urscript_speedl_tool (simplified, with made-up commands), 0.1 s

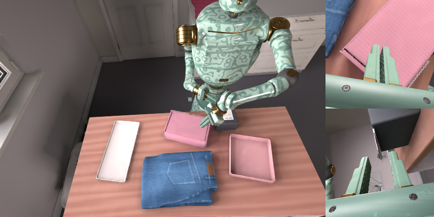R 240 963 732, 70 6 -71, -4 100 5, 30. L 131 887 523, -56 82 -12, -21 0 98, 3. Base. Camera 1038, -8 81 59, 100 9 0

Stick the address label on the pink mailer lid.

right: speedl(in_tool([0.000, 0.000, 0.000, 0.00, 0.00, 0.00]), a=5)
right: rq_move(185)
left: speedl(in_tool([0.000, 0.000, 0.000, 0.00, 0.00, 0.00]), a=5)
left: rq_move(240)
set_base([0.000, 0.000, 0.00])
